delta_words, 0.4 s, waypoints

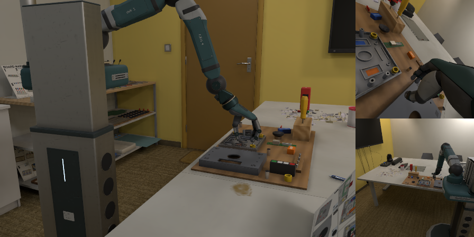R 255 332 1098, 0 100 0, 99 0 -11, 34, tips 15 22 124, 21 71 125, 4 72 126. Base. Camera 416, 0 22 97, 100 1 0

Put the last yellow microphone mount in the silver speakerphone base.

R right 56 down 9 near 152 cw 13 open 1t500500500i500500500m500500500 B500500500
